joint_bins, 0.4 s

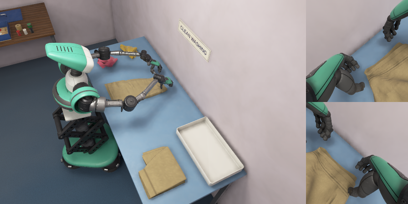R joints 83 19 -68 53 -121 55 -157, 731 -87 859, 0 10 -99, 98 21 2, 61, tips 15 9 125, 21 84 126, 4 85 125, -12 83 121, -27 85 109. L joints 87 19 -74 54 62 -55 28, 731 90 867, -1 -10 -99, -99 17 -1, 44, tips 15 -17 124, 21 -76 125, 4 -76 125, -13 -77 121, -27 -79 109. Torso joints 202. Base. Camera 20 -1277 2320, 29 57 -77, 90 -43 2

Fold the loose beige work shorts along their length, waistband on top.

127 125 130 120 132 125 123 130 128 133 128 128 122 128 128 123 128 128 125 128 128 125 128 125 113 128 110 131 137 120 118 128 128 128 128 128 128 128 128 128 128 128 128 128 128 128 129 128 128 128
